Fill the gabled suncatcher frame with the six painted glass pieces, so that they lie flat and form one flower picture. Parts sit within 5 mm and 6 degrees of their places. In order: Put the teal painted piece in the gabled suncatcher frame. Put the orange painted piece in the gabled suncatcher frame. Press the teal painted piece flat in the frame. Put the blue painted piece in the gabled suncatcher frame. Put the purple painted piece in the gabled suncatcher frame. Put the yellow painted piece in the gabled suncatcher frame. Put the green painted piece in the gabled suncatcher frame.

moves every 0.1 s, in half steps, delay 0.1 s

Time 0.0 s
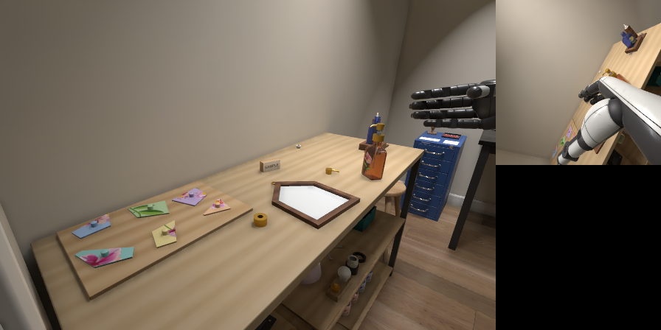C521 R611514391400506499500520598136t521485675i530648677m506649678r482650673l460647646e641428305

hold
Ri499500500m500497500
Ri497500500m500473498r500485502l500497502
Ri494500500m501438479r501441491l502469509
Ri493500499m502424446r502417458l509424494
Rm503446439r503431425l510414454
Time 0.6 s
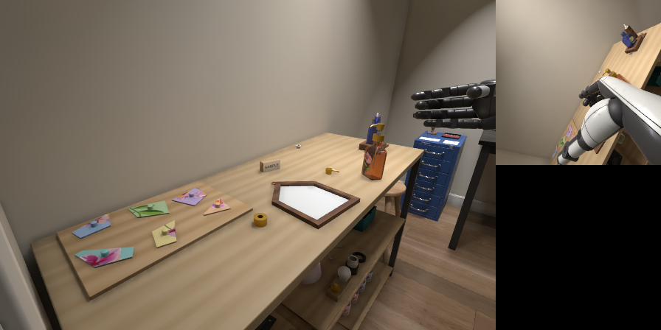C521 R611514392400506499500520598127t521485675i527648677m506616673r482625674l461638650e641428305

Rm502478458r502469435l506446436
Rl501487452
Rm500498491r501500492l499502479
R499500499m500499493r501500497l501500495
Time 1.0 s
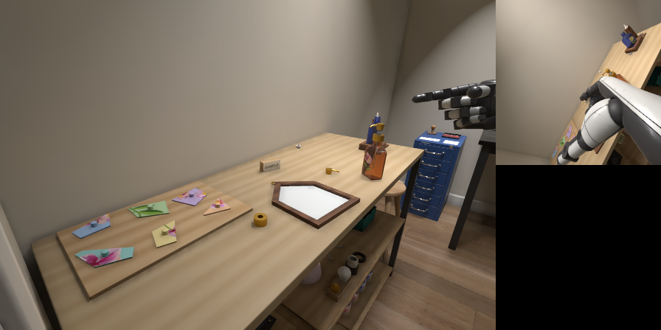C521 R611514392400506499500520598097t521484675i522643678m509562612r485557597l469554593e641428305

Rm500500495l501500497 B505501500
Rl501500497 B517504500
Rl501501498 B532507500
Rl501501498 B545510500
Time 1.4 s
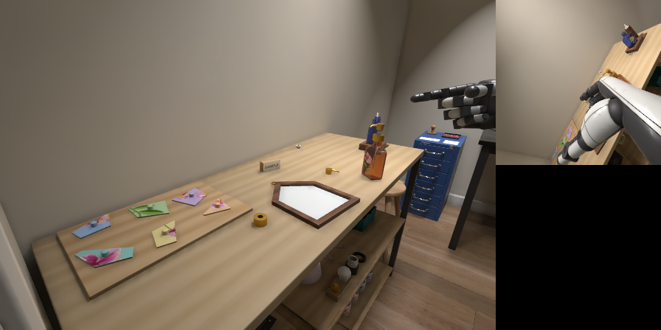C521 R609514393400505499500519598097t521484675i522643678m509562605r486557594l469555586e639428307

R496500504 B552512500
B551512500
B544510500
B532507500
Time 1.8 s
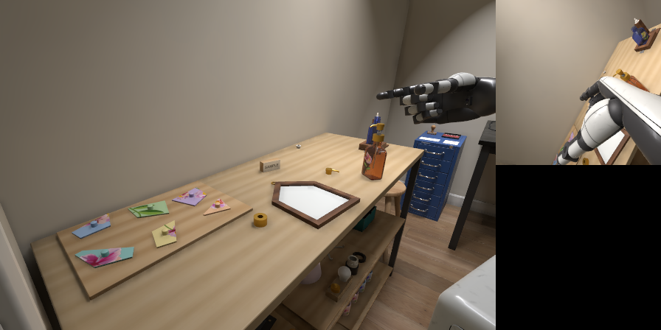C521 R594514410400506499500520598097t521484675i522643678m509562605r486557594l470556585e625428323

B517504500
hold
hold
hold
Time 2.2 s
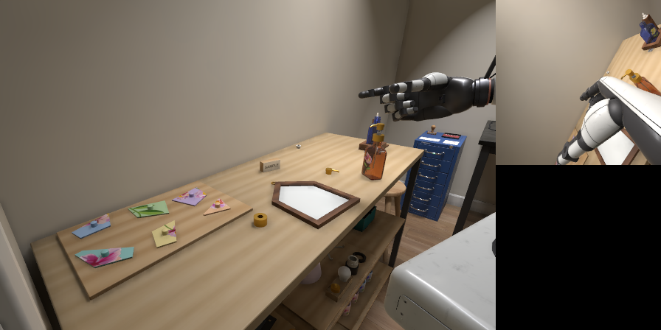C521 R588514417400506498500520598097t521484675i522643678m509562605r486557594l470556585e619428330

hold
hold
hold
hold
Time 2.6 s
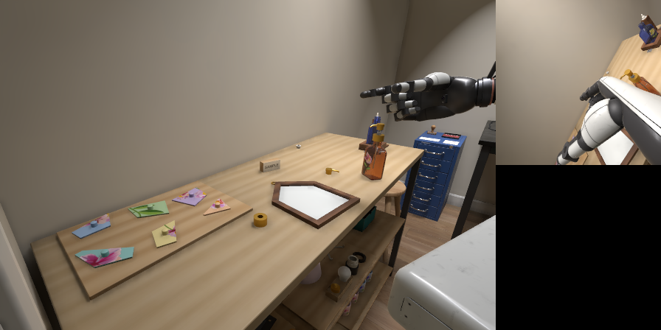C521 R589514417400506499500520598097t521484675i522643678m509562605r486557594l470556585e619428330

R496492490t500503501i500499500
R488484483500498497500t500507501i500497500
R470486482500494492500t500510501
R450496483500488489500t500506501i500501499
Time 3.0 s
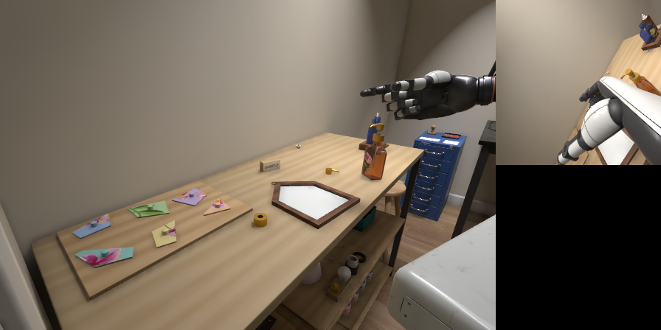C521 R588512415400506498500520598091t522488676i522637679m509562605r486557594l470556585e618427328

R433502483498480487500t499505500i499503498
R419506480498476484500t499505500i499501498
R405508478502472480500t500504500i499500498
R392506474505468477500t500504500i500497498
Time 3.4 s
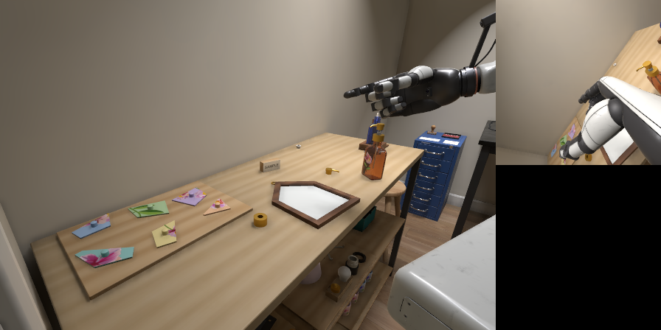C521 R574513411402516485489521597080t521497677i521634680m509562605r486557594l470556585e612425324

R386506474507466476500t500504500i500501499
R386508471509464476500t500504500i500498499
R386508468514464477500t500504500i500497500
R386510468515466478500t500504500i500496500
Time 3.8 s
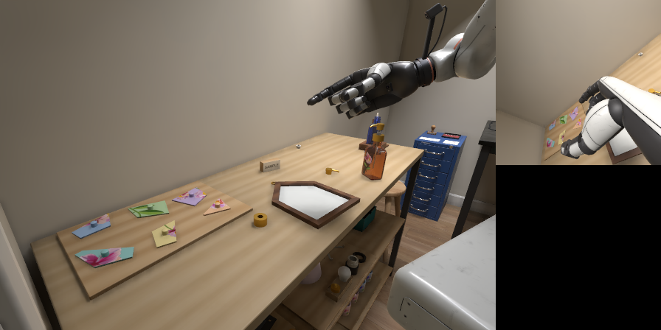C521 R550516404414534462467520592074t521502677i521632678m509562605r486557594l470556584e606424321

R388510467515468478500i500495500
R385512464518468478500t500504500
R388514464518470481500t500504500i500496500
R388516464519470483500t500506500i500495500
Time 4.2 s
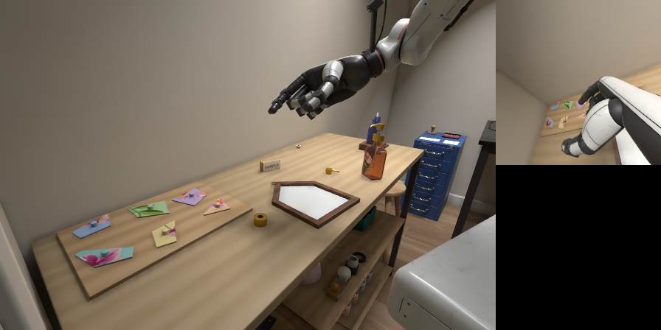C521 R523520395436554445444517581066t521507677i521626678m509562605r486557594l470556584e600424322

R388516464521472484500t500504500
R385518464521474487500t500505500i500496500
R388522464521476490500i500495500
R390524464522478491500t500506500i500495500
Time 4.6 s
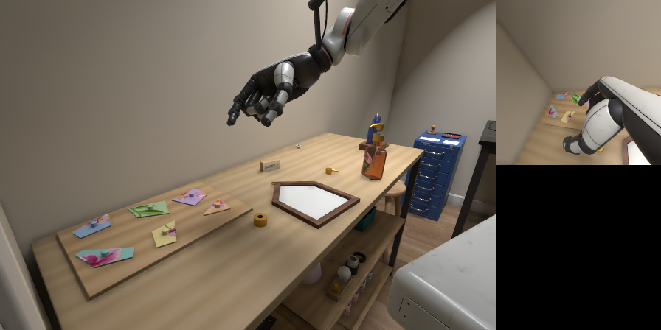C521 R502525388454567441431515571059t521512677i521621678m509562605r486557594l470556584e594425325

R392524463523480494500t500503500i500495500
R390528464523482494500t500506500i500495499
R392532465521484495500t500504500i500495496
R395536465521484498500t501504498i500495493
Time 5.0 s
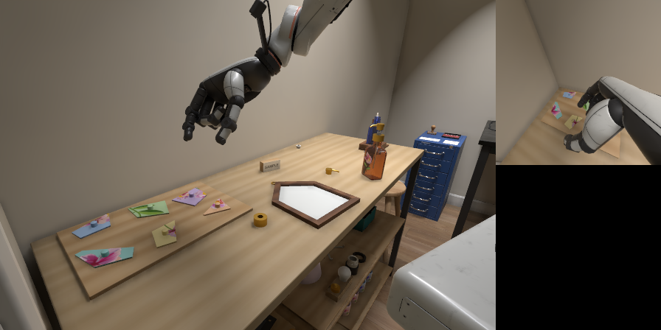C521 R478532380470579446420510559050t521517677i521614678m509562605r486557594l470556584e584428329

R396540464523486500500t500504496i500495491
R397544465523488500500t500505491i500496491
R402548467521490501500i501496491
R406558468518490501500t500503491i501496491
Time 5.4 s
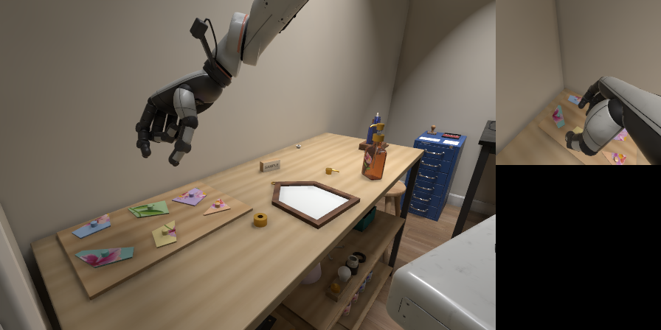C521 R456541374479587456413504550039t522524672i521606667m509562605r486557594l470556584e570434333

R419572469516492501500t501505489i502496492
R433584472514496500500t501505490i501496495
R450584480511498500500t501504492i501496498
R464582488507500501500t501503496i500496500
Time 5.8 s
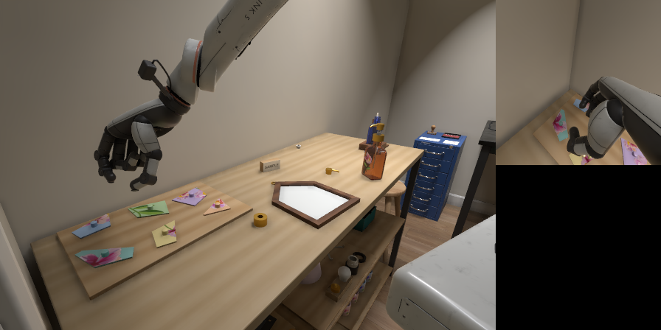C521 R438557368483592465410500544030t523530659i523601657m509562605r486557594l470556584e555443335

R480572498503502500500t501503498i501495500
R492558500t501505499i501495500
R497540503t499499501i500499499
R499526501501502501500t500504499i500494498m500500498r500500498l500500499
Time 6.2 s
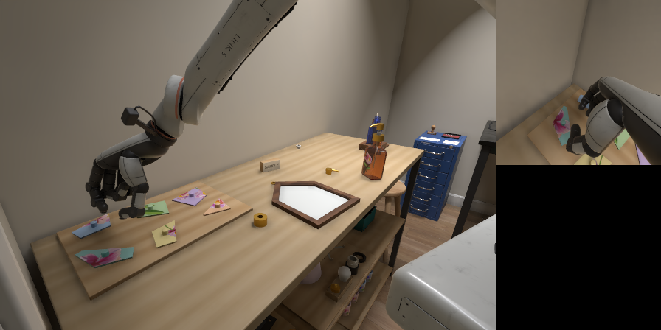C521 R432573366485593467410500543023t524534655i524595657m509562605r486557594l470556584e546452337

R501512501t500502500i500498500m500500501r499500500l500499500
R501504499t501506500i500496501m500500501
R500500500t501505500i500497501r500500501l500500501
hold
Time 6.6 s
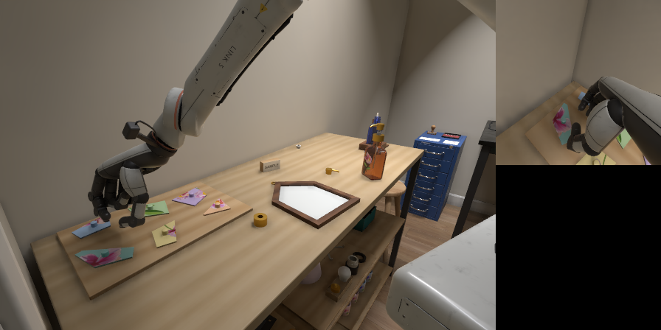C521 R432577366484593468410500544018t523538655i524592656m509562605r486557593l470555584e544454338

R503498500t500503500
Rt500503500
Rt500504498i501494497m500500498r500501498l501500498
Rt501500500i500499500m500501500r500501500l501500500
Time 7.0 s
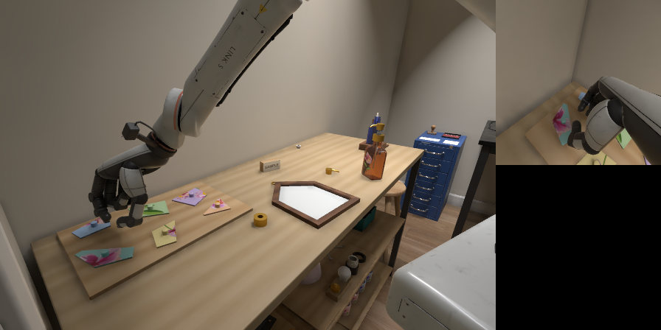C521 R431577366484593468410500544012t524542655i525590657m509562605r486557594l470555585e544454338

Rt500501499i500497499m500501500l500500499
Rt500499501i499502501m500500501r500500501l500500501
R504496499m500500501
hold
R504496499i500501500
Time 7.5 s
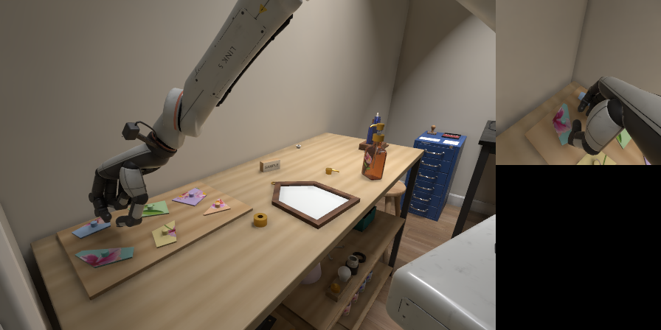C521 R432577366484593468410500544010t524544654i525589656m509562605r486557594l470556585e544454338

hold
hold
R500506492
R494516483
R488528475
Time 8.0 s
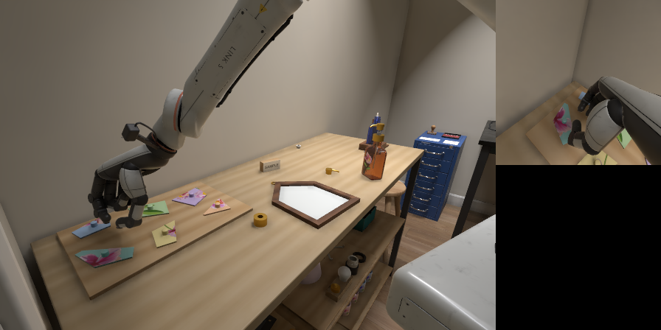C521 R431578365484593468410500544011t524543655i525590656m509562605r486557594l470556585e544454337

R487534471
R490540473
R491538480
R496534487
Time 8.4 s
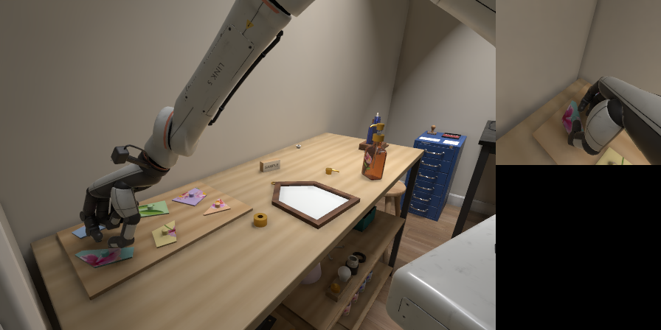C521 R428586360484593468410500544011t524543655i525590656m509562605r486557594l470556585e540458336

R499526496
R501518499
R503512500
hold
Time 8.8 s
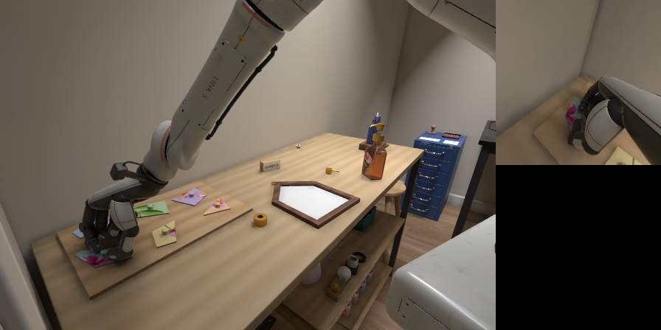C521 R427591359484593468410500544011t525544654i525589656m509562605r486557594l470556585e537462337

hold
hold
R504500499
R504494499i499501501
R501496499t499499501
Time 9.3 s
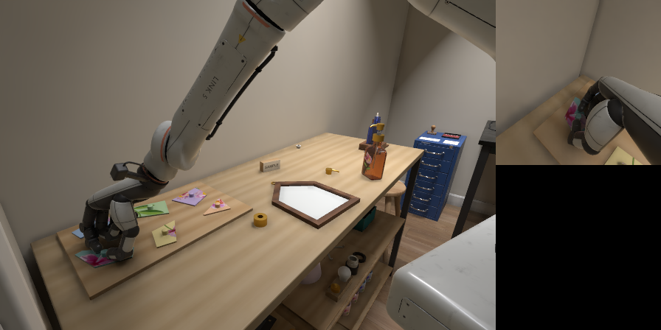C521 R428591359484593468410500544010t525544654i525589656m509562605r486557594l470556585e537462337

R501500499
hold
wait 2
Rt500505500i501495500
hold
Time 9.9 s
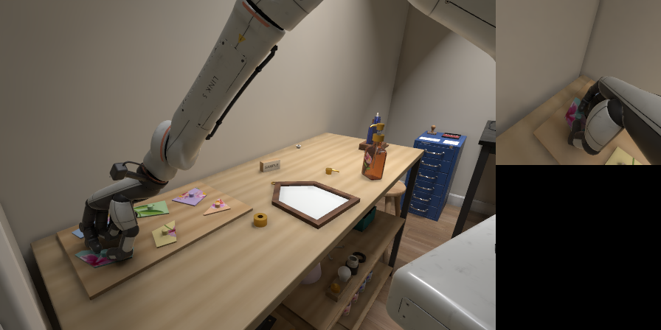C521 R427591359484593468410500544011t524544654i525590657m509562605r486557594l470556585e537461337

Ri501495500
Rt500502500i500495500
Ri500495500
Rt499502500i500495500
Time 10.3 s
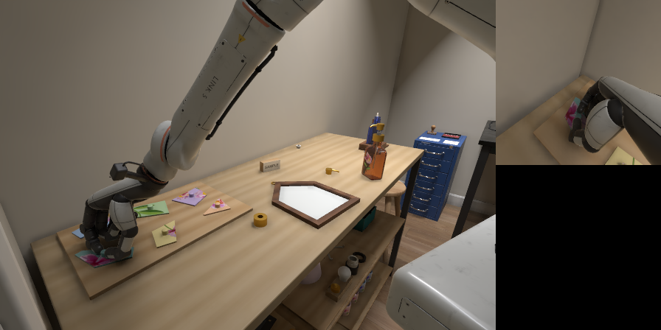C521 R427591359484593468410500544003t525549654i526583657m509562605r486557594l470556585e537461337

Rt500499500i500499500
Rt500501499i500498499m500500498r500500498l500500498
Rt500502499i500497498m500499495r500500496l501500496
Rr500500496l501501496
Rt500504499i501496498m500500495r500500496l501501496
Ri501496499m500500495r500500496l501501496
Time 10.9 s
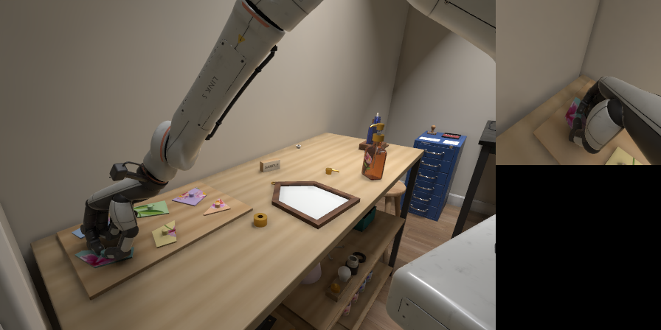C521 R427591359484593468410500544001t525549654i526581656m509561601r486557590l470556581e537462337

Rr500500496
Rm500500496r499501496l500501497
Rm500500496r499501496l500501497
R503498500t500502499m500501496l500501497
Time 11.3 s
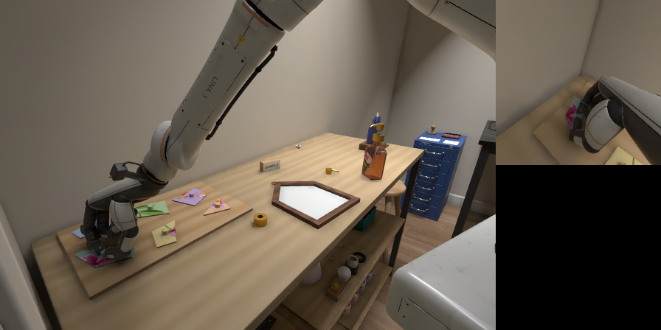C521 R428591359484593468410500544000t525550654i526581656m509561596r486557585l470557577e537461337

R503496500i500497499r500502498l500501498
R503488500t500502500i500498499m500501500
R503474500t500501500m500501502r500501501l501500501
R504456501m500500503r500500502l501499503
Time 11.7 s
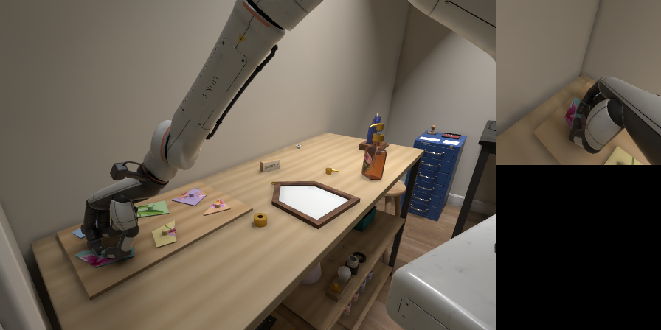C521 R428591359484593468410500544001t525549654i526581657m509562592r486559582l469559574e537461337

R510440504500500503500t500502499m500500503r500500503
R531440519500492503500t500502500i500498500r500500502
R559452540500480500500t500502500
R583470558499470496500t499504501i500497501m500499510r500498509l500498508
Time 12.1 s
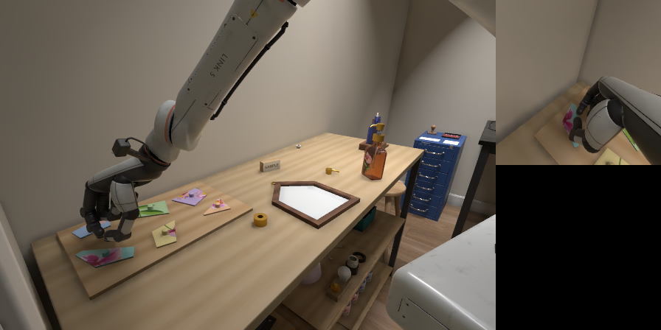C521 R430580361483593468409498542000t525551654i526579656m509562595r486559585l470558577e543454336

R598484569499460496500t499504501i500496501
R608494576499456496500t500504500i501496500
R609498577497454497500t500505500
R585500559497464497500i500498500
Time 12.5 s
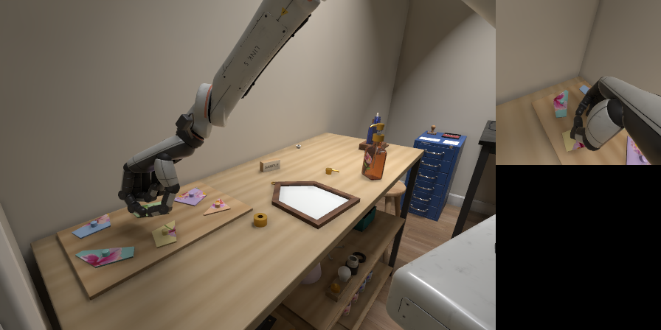C521 R450576374494594466401500517000t524555655i526576657m509561605r486557594l469556585e551452346

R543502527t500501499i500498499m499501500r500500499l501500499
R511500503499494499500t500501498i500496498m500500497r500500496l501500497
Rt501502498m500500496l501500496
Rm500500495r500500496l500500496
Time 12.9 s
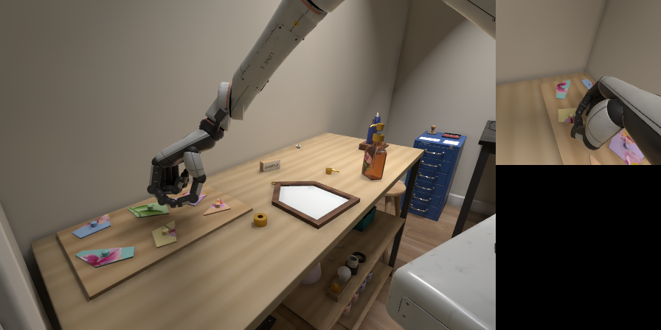C521 R461576382500593464400500501000t524556654i527575657m509562604r486557593l470556584e554455352

R501498499500500500500r500500497
R494498494500504500500t500500499i500501500m500500499r500500499
R484498488500508500500t500493500i499508500m500500503r500500502l501500502
R468500478500514500500t500488502i498514500r500500503l500500502
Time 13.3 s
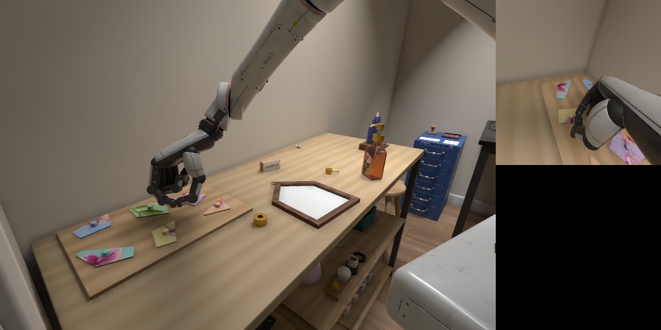C521 R461576382500593464400501502000t524556654i527574657m509562600r486557588l470556580e554455352

R454500470501524501500t500489501i498514500m499500503r500500503l500500503
R443500462501532501500i499508500m499500503r499500503l500500503
R434500453501538501500
R436500457501538501500m500500502
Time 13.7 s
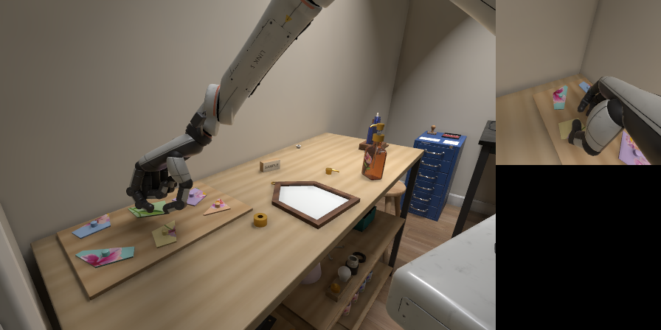C521 R451577376494593464402501518010t524544655i525589656m509562604r486557592l470556583e551453347

R445502461501532501500
R460500473501522501500
R474498481501514501500
R486496489
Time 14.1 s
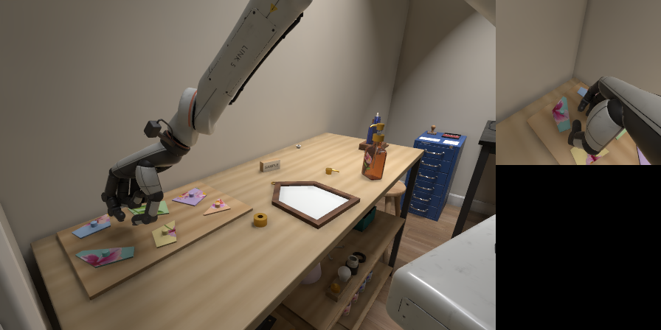C521 R438577368486593467409501540011t524544655i525590657m509561605r486557593l470556584e547452339

R494496494501504501500
hold
R500498497
hold
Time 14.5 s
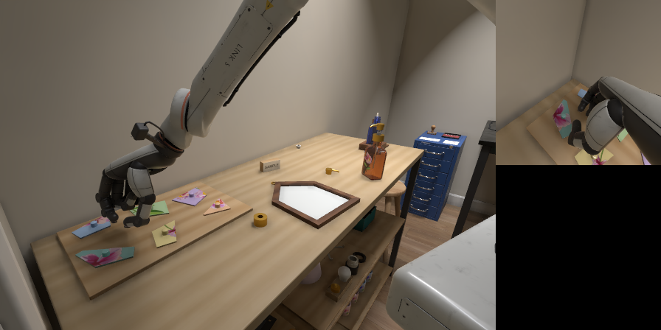C521 R435577366485593468410500544011t524544655i525590657m509561605r486557593l470556584e546452338

hold
hold
R496506493
R488514483
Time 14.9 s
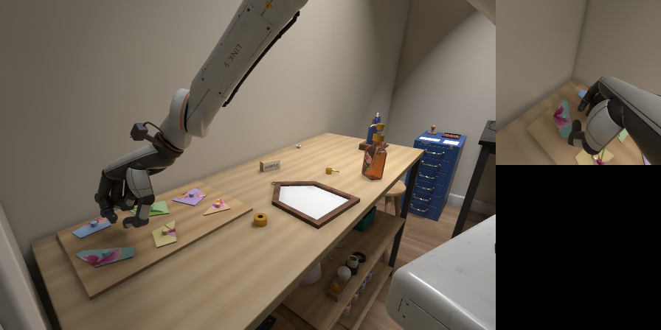C521 R435577366484593468410500544011t524544655i525590657m509561605r486557593l470556584e546452338

R480526475
R475530471
R477534472
R484534479
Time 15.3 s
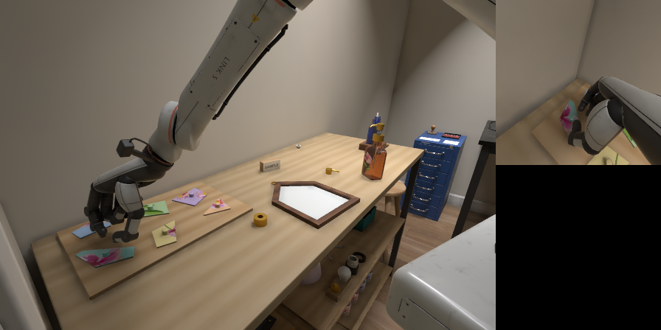C521 R430584361485593467410501544011t524544655i525590657m509561605r486557593l470556584e542456337

R490530487
R497524494
R501516499
R501510499
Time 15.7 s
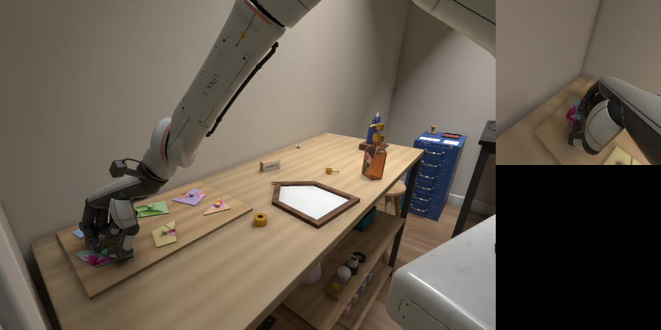C521 R428591358485593468410501544011t524544655i525590657m509561605r486557593l470556584e538461336

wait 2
R503502500
Rt500503500i500498500
Rt500505500i500495500
hold
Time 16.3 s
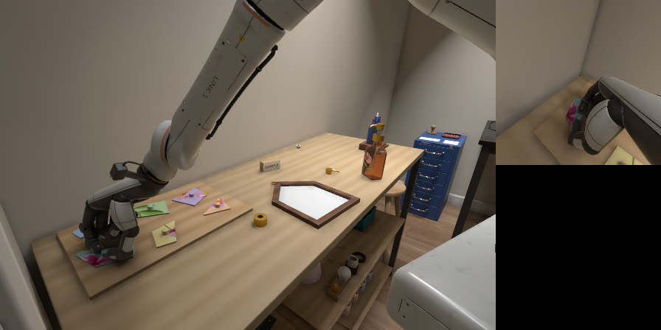C521 R428591358484593468410500544010t525544654i525589656m509561605r486557593l470556584e537461337

Ri500496500
Rt499502500i500496500
Rt499497500i500496500
Ri500496500
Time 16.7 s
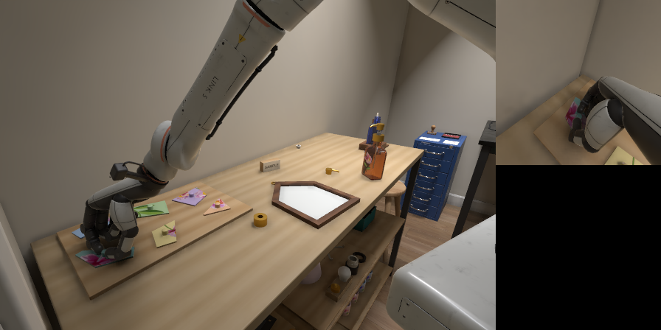C521 R428591358484593468410500544003t525549654i525584656m509561605r486557593l470556584e537461337

Ri501496501
Rt500498501i500499501
Rt500503500i500499499m500500499
Rt500505499i500498498m500500496r500500496l501500496
Rm500500495
Rt500504500i500497499m500500495r500500496l501501496
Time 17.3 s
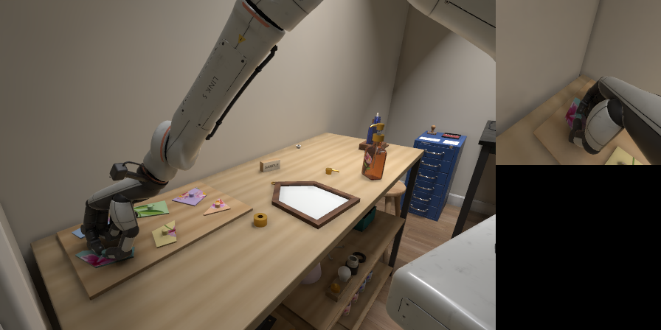C521 R428591359484593468410500544002t525548654i526581656m509562604r486557593l470556583e537462337

Rm500500495r500500496l501501496
Rm500500496r500501496
Rt500503499i501496498m500500496r500501496l501501497
Rm500500496r500501496l500501497
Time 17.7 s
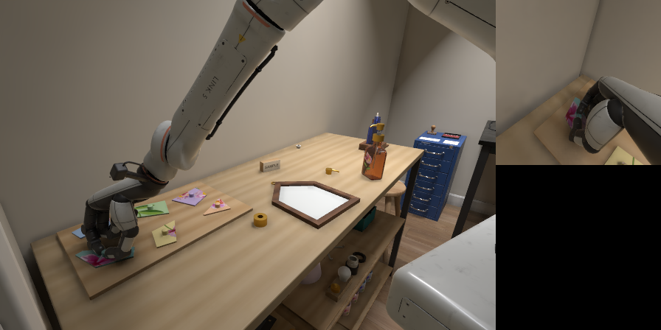C521 R428591359484593468410500544001t525549654i526581656m509562597r486557587l470557578e537461337

Rm500500496r500501496l500501497
R504498499i500497499m500501497r500501497
R504492499m500502498r500502498l500501499
R503482500t500502500m500501500r499502500
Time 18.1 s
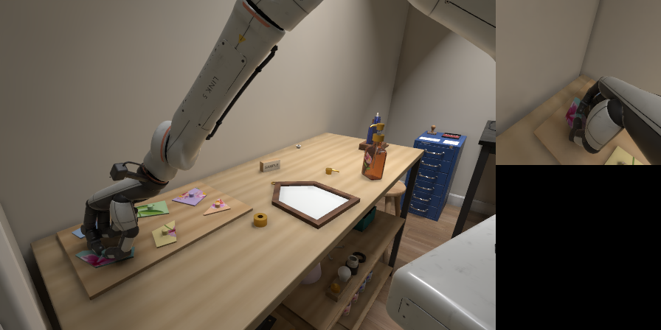C521 R428591358484593468410500544001t525550654i526581656m509562592r486558582l469558574e537461337

R503466500501500501500t500501500i500498499m500500502r499501501l501500501
R509450503m500499503r500500503l501499503
R519438510500498503500m500499503
R544444532499486501500r500500502
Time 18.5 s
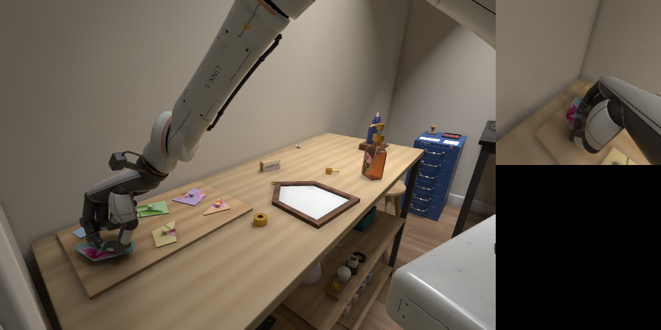C521 R428585359484593468410499544002t524549655i526581657m509563593r486559583l469558575e540457335

R573460551499474499500
R592478566499466496500
R602490570499458496500t500503499i500497499m500501501
R606496574497456497500
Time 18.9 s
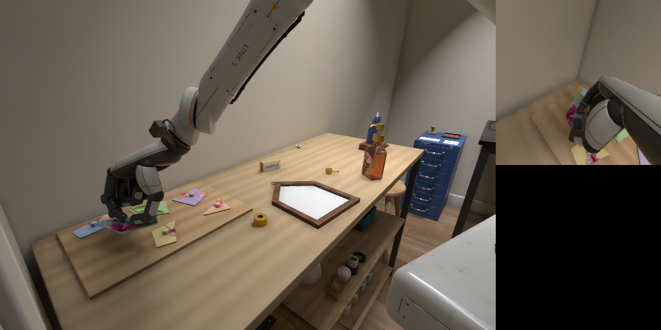C521 R442576369489594467404499529001t524549655i526581657m509562595r486559585l469558577e549452341

R608498576499456499500i501496499m500501500r500500499
R608500576499454499500t501503499m500500499l500500499
R608500576499454499500
R606500574499456499500
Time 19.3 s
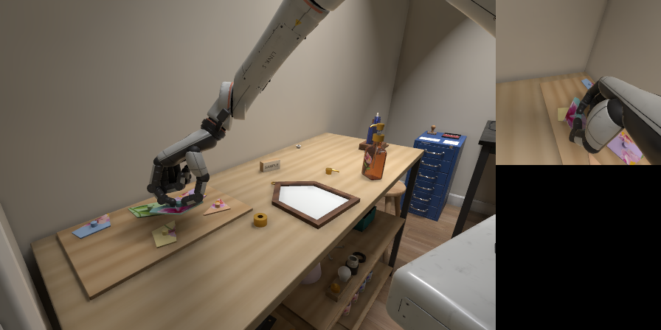C521 R468576387502594466400499492001t524549655i526580657m509563595r486559584l469558576e557456357

R606500574499458499500
R610500576497458497500
R609500574499458496500
R606500574500460497500
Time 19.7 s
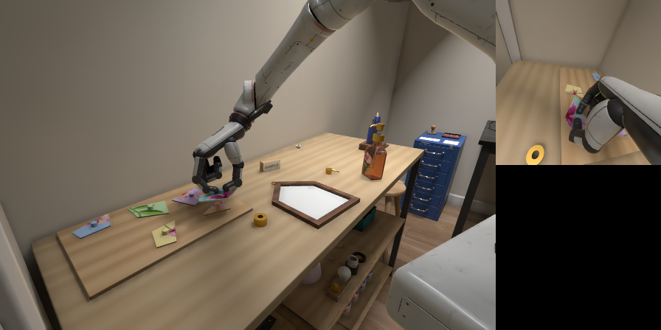C521 R489576401511594468406499465001t524549655i526580657m509562595r486559584l469558576e561462366

R606500574499462499500
R606502574499466496500
R608504573499468496500
R599510567499472496500
